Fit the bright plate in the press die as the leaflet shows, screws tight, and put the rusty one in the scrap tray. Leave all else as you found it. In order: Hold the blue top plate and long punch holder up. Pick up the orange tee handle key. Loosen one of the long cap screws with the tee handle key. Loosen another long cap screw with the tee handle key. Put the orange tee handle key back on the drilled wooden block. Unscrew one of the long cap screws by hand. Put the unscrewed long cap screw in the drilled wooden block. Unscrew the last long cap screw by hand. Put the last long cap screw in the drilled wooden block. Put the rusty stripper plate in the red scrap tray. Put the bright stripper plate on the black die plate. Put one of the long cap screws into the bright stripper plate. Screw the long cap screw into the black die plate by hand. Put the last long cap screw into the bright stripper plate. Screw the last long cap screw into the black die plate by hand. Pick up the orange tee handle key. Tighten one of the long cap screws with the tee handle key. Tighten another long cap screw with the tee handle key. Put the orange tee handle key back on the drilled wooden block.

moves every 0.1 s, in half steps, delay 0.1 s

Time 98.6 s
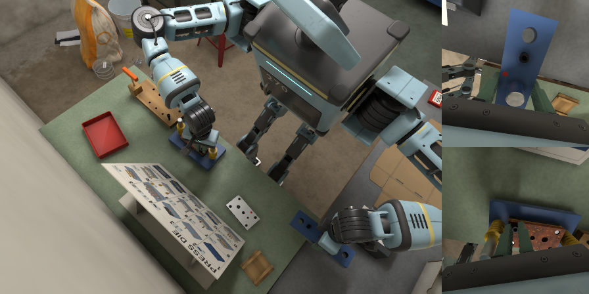C564 R494724355500600500400500507012e453645417 L589721279500600500436500423056e665654285

R500502503500418500500
R500502503500462500500
hold
hold
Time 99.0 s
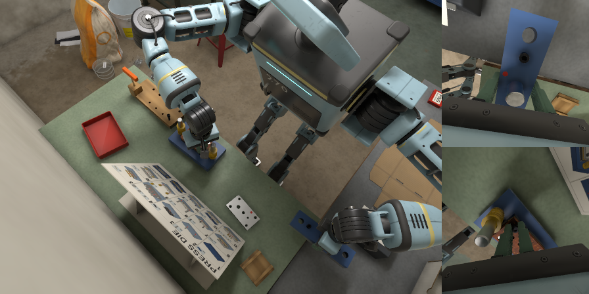C564 R494724355500600500409500459012e453646417 L589721279500600500436500423056e665654285

R500500503
R500498503
hold
hold
R500498503
hold
R500496503
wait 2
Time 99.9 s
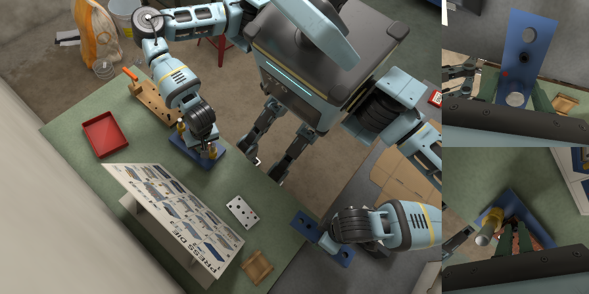C564 R494723355500600501408500460012e453645417 L589721279500600500436500423056e665654285

hold
R499486501500514500500
R499470501500532500500e501478504
R500448503500558500500e501466510
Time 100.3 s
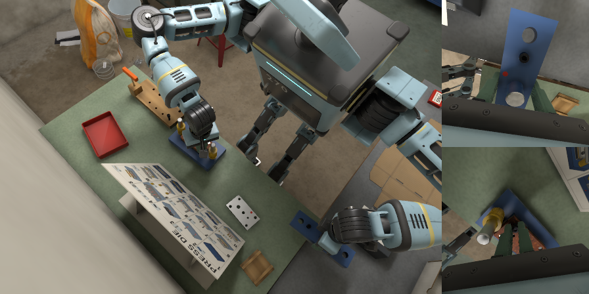C564 R493721354500600501406500467012e453645417 L589721279500600500436500423056e665654285

R500428506500582500500e504454513
R494412511500596500500
R484408521500600500500
R467422538500602500500e496454561
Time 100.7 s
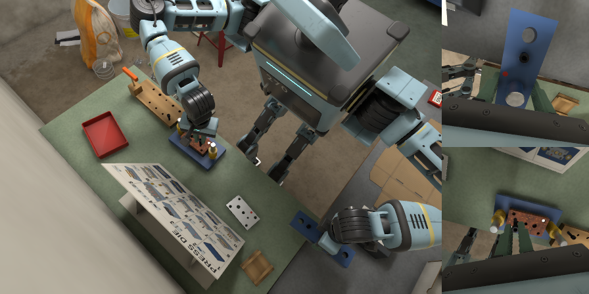C564 R492702357500600500408500538012e454633423 L589721279500600500436500423056e665654285

R451440553500602500500e496460575
R441466566500600500500
R435488574500602500500
R435508577500602500500
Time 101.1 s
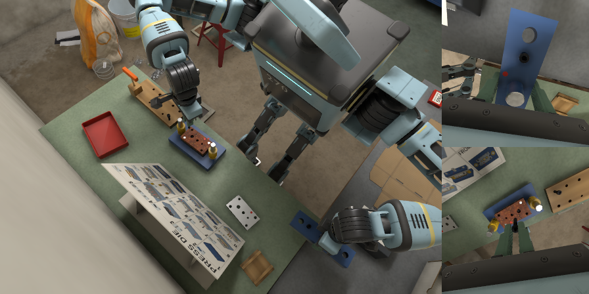C564 R479694370501600500461500592012e452629442 L589721279500600500436500423056e665653285

R434518575501602501500e498514592
R435530574501602501500e503520582
R438536571501602501500e504528578
R441544569500602500500e507532572
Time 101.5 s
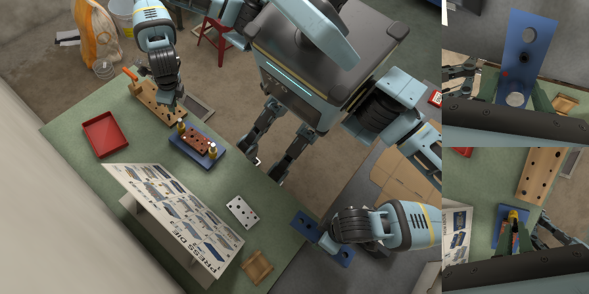C564 R467699383500600500528500596012e452632457 L589721279500600500436500423056e665654285

R442550564500602500500e509534565
R450556558501598501500e508536553
R460558545501590501500e507530540
R475546529500568500500
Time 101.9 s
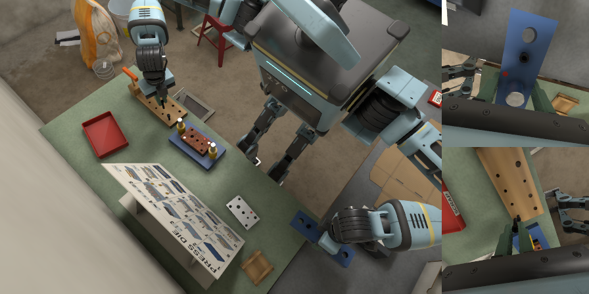C564 R454712397501600500590499543012e454641474 L589721279500600500436500423056e665654285

R488530514500542500500
R495514507501520501500
hold
R500500503499500501500
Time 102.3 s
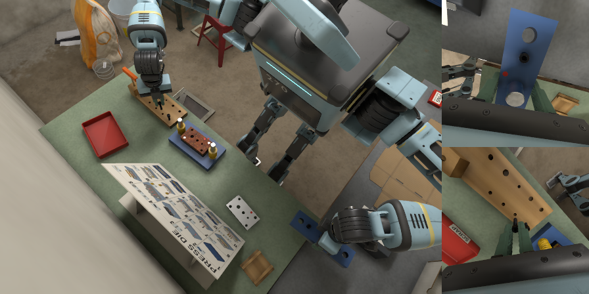C564 R452716399500600500597500524012e454643474 L589721279500600500436500423056e665654285

hold
hold
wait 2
R501500501
hold
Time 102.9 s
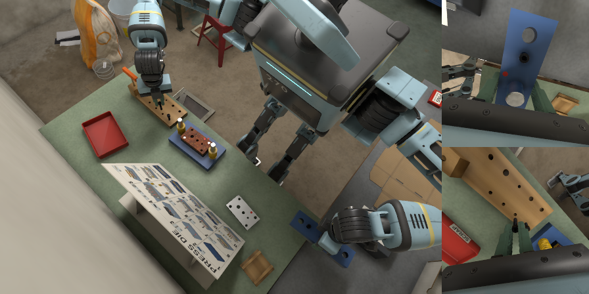C564 R452716399500600500597500524012e454643475 L589721279500600500436500423056e665654285

hold
hold
R500514503
R500526503
R498532504
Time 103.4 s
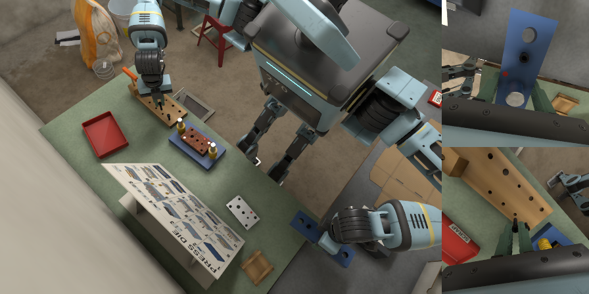C564 R452717399500600500597500524012e454643474 L589721279500600500436500423056e665654285

R498530504
R500524503
R500514503
R500506503
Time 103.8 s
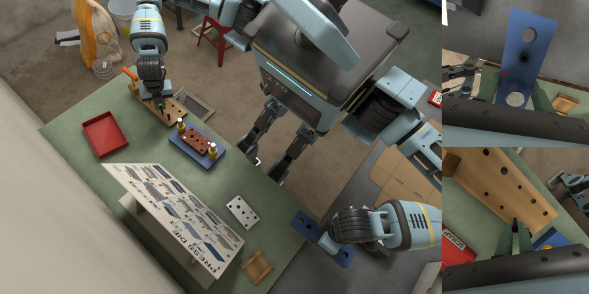C564 R452724399500600500597500524012e453645473 L589721279500600500436500423056e665654285

hold
hold
R500506503
R500512503e500512503
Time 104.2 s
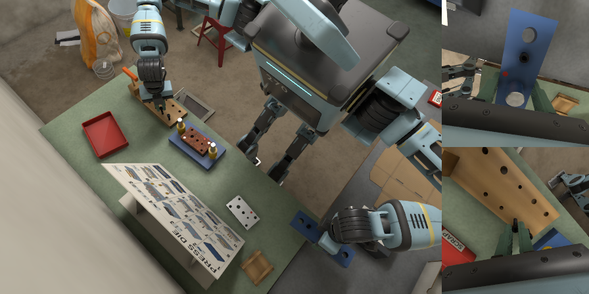C564 R452725399500600500597500524012e453646473 L589721279500600500436500423056e665654285

R500514503e499516499
R498512504e500514503
R500508503
R500502503
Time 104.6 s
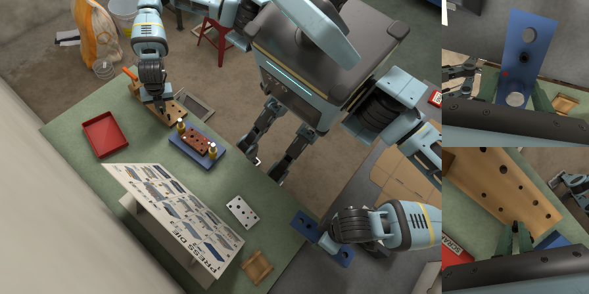C564 R452727399500600500597500524012e453648473 L589721279500600500436500423056e665653285

hold
hold
R500500503500500500512
hold
hold
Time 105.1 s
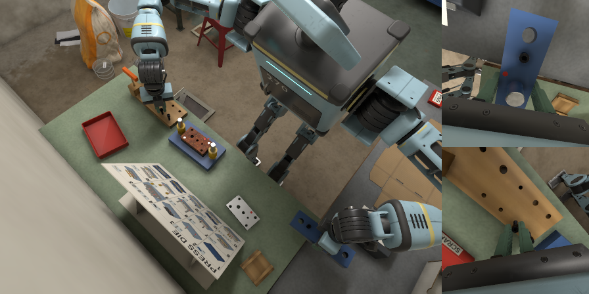C564 R452727399500600500597500524024e453649473 L589721279500600500436500423056e665653285

hold
hold
hold
hold
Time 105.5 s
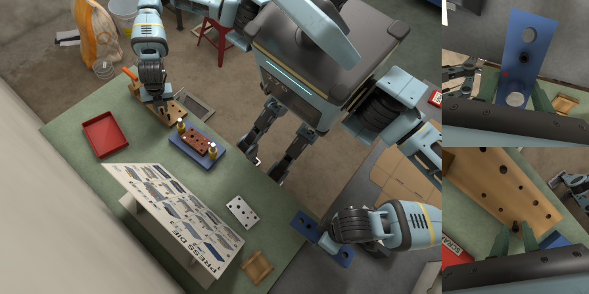C564 R452727399500600500597500524024e453649473 L589721279500600500436500423056e665653285

R500488503
R503474500
R515458489500496500500
R528450477500490500540
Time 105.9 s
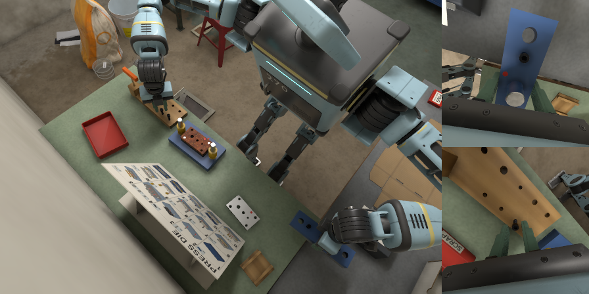C564 R452725399500600500597500524024e453648474 L589721279500600500436500423056e665653285

R547458459500478500540
R562470443499470499540e484470436
R569482436499466499533
R570488435500462500500
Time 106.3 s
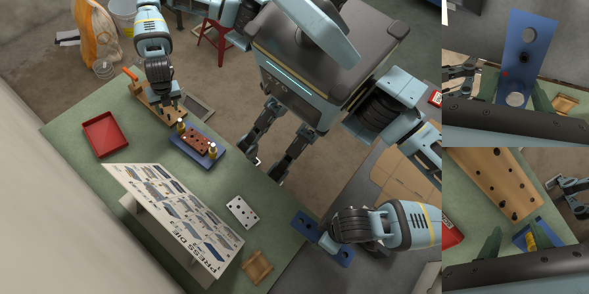C564 R464715388500600500591500541067e450642460 L589721279500600500436500423056e665654285

R572492436500460500500
R572496436499460499500
R567498440499462499500e505484408
R560498447500466500500e509486415
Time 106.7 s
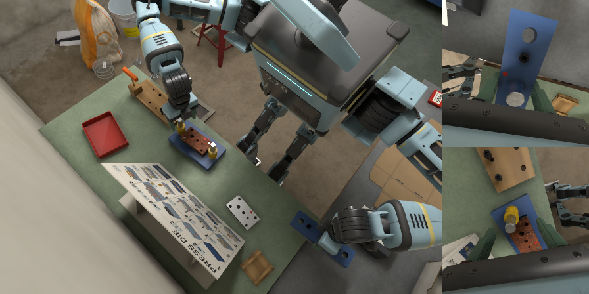C564 R478714375500600500577500564078e449640445 L589721279500600500436500423056e665654285

R543496461500476500500
R526498478499486499500
R512498492
hold
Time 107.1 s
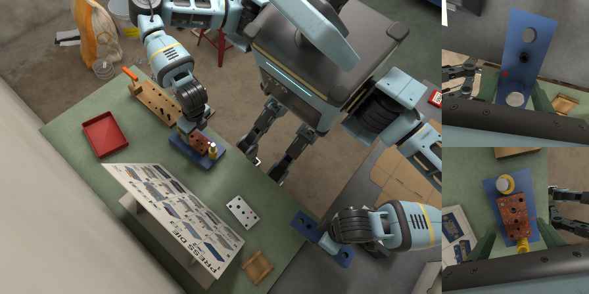C564 R488714365500600501563499578078e451638431 L589721279500600500436500423056e665654285

hold
hold
R500508503
R501520504
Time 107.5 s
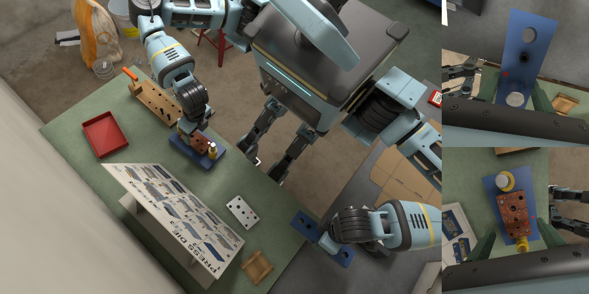C564 R489714365500600500563500578078e451638430 L589721279500600500436500423056e665654285

R500532506
R498540504
R500538503
R500532503
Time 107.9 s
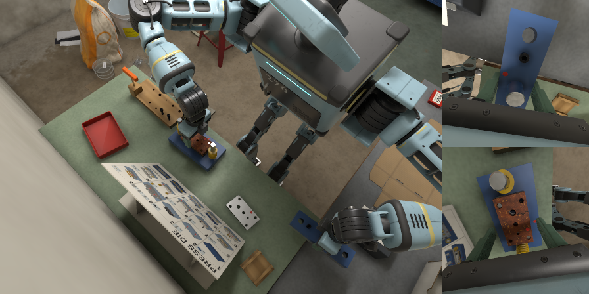C564 R489722365501600500563499578078e450643429 L589721279500600500436500423056e665654285

R500524503
R500518503
R500510503
hold
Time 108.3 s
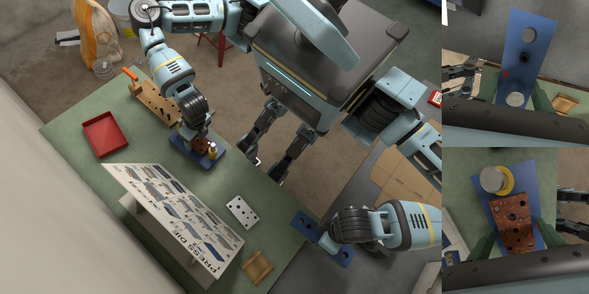C564 R489727365500600500563500578078e450646428 L589721279500600500436500423056e665654285

R500500503500498500500
R500498503500498500460
R500500503500500500460
R500500503499500501460
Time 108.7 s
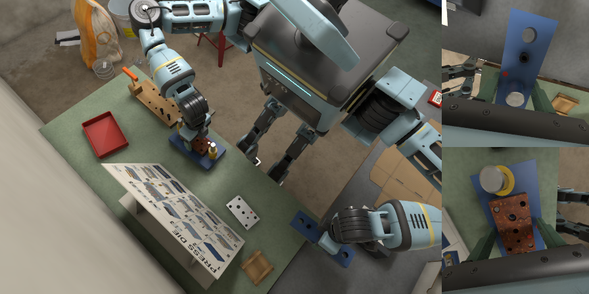C564 R489727365500600500562500578070e450646428 L589721279500600500436500423056e665654285

R500500503499500501460
R500500503500500500490
R500500503500500500490e500492500
R500500503500500500490
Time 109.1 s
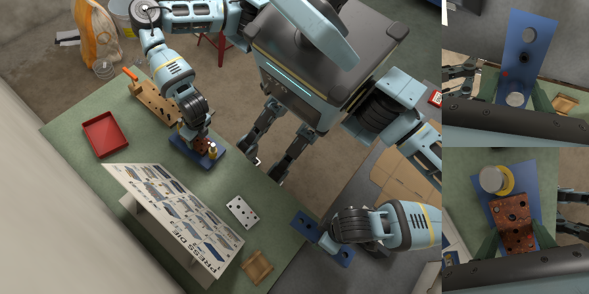C564 R489727365500600500562500578060e450645428 L589721279500600500436500423056e665654285

hold
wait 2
R500488503
R500476503
R499450501499502501500
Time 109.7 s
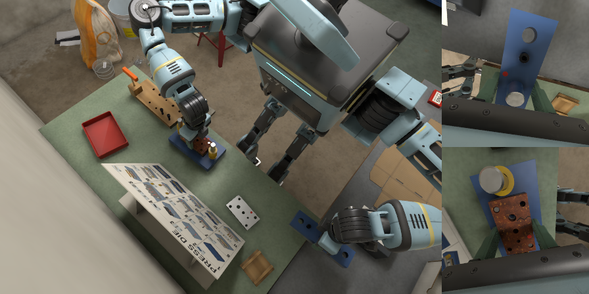C564 R489726365500600501562499578060e450644428 L589721279500600500436500423056e665654285

R494424503499504501500
R476410506500506500500
R453412508499508499500e501462543
R426434509499508499500e501472551
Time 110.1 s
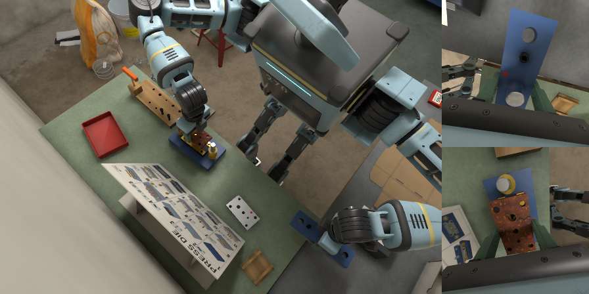C564 R485710366500600500565500576060e451636435 L589721279500600500436500423056e665653285

R403460511500508500500
R393488514500510500500
R392500513499510501500
R393518514501510501500
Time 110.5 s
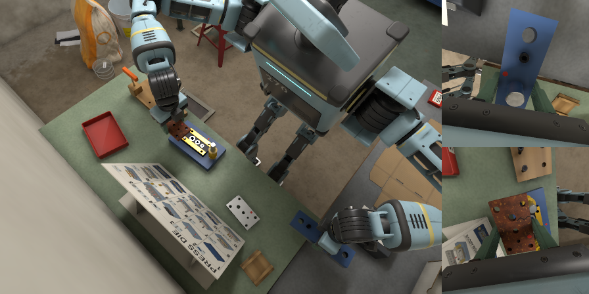C564 R464703368501600500570500571060e450637445 L589721279500600500436500423056e665654285

R395526513501510501500
R396530515499508501500e497518508
R396532515499508501500e497516500
R398536513499510501500e496524490
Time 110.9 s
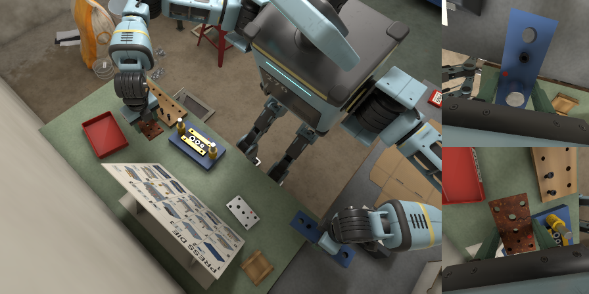C564 R443708370501600500574499567060e449641446 L589721279500600500436500423056e665654285

R399540512500510500500e496528481
R401538510499508501500e497526473
R402542512500508503500e497532465
R405540512500510503500e500532459
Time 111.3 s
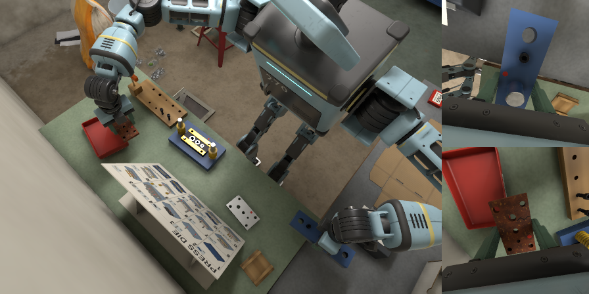C564 R417719372501600500579499561060e448648441 L589721279500600500436500423056e665654285

R413534510499508501500e502534452
R433526507499506501500e503528456
R457512504499504501500e503516465
R480502502
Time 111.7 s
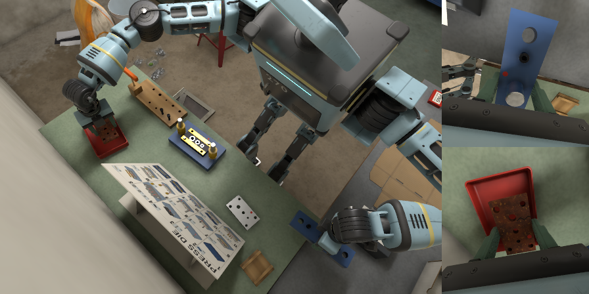C564 R400726374501600500583500556060e449654432 L589721279500600500436500423056e665654285

hold
hold
R501496501500502500500
hold
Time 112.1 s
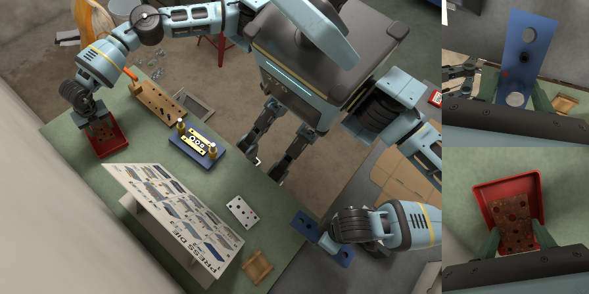C564 R399726374500600500583500556060e449654431 L589721279500600500436500423056e665654285

R501496501500500500500
hold
R501504501
R500514503
R500526503
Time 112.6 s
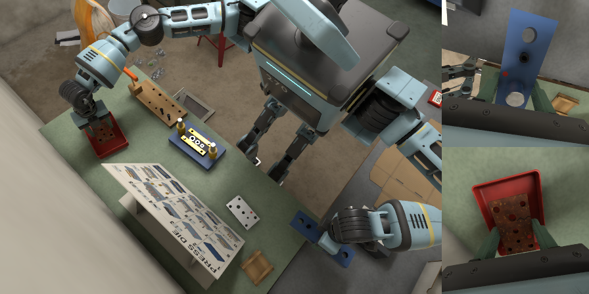C564 R399727374500600500583500555060e449655431 L589721279500600500436500423056e665654285

R500532503
R500532503
R500524503
R503514503
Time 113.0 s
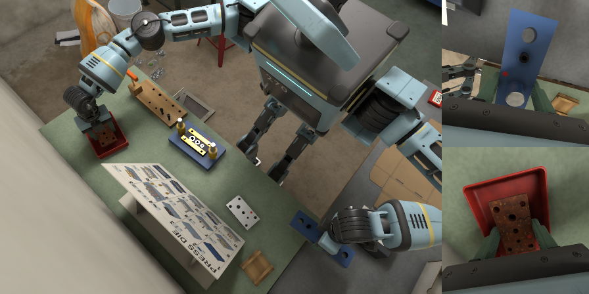C564 R399735374500600500583500555060e450660429 L589721279500600500436500423056e665654285

R501506501
hold
hold
R500496503
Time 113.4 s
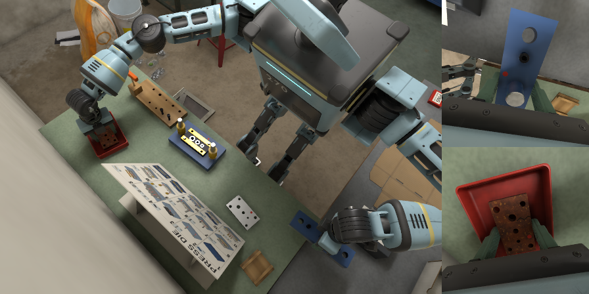C564 R399737374500600500583500555060e450660429 L589721279500600500436500423056e665654285

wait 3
R500498503
hold
R501498501
hold
hold
R500500503500500500514
hold
hold
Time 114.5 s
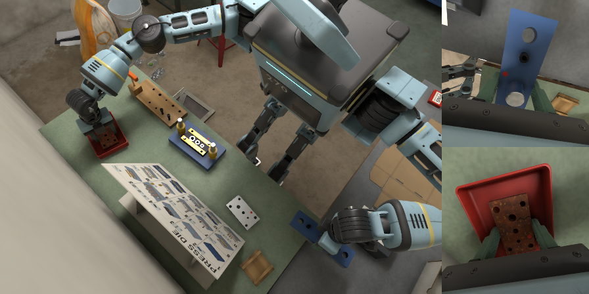C564 R399737374500600500583500555071e450661429 L589721279500600500436500423056e665654285

hold
hold
hold
R501486501
R501468501
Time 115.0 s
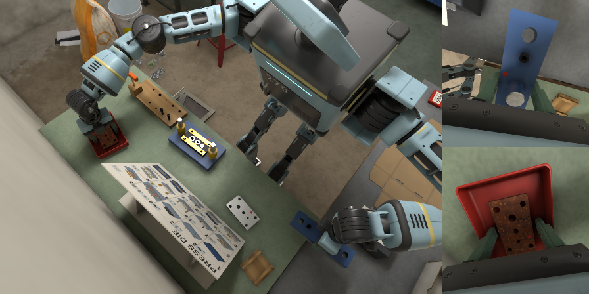C564 R399737374500600500583500555074e450661428 L589721279500600500436500423056e665654285

R504444502
R507432502
R504454502
Re500506506
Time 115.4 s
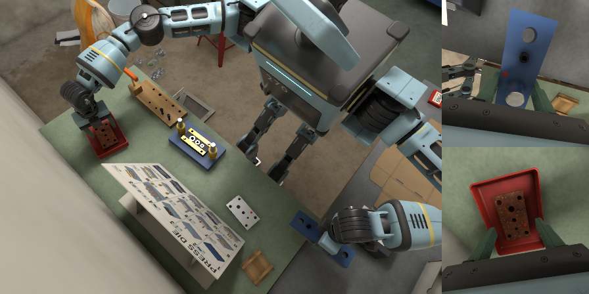C564 R400725374500600500583500555074e449654432 L589721279500600500436500423056e665654285

R500500503e500520506
Re500520506
R498500504500498500500e500520503
R513486502500498500504e498512513
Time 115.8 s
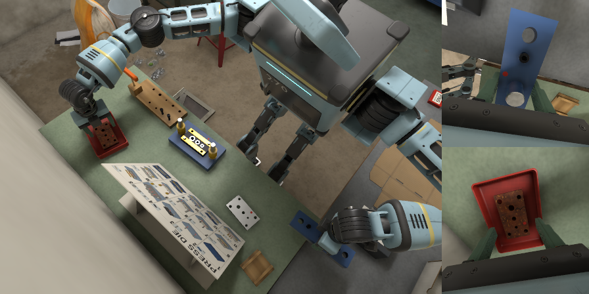C564 R400725373500600500583500555074e449657433 L589721279500600500436500423056e665653285

R540452493e496490531
R564436484
R583446478500498500500
R594462472
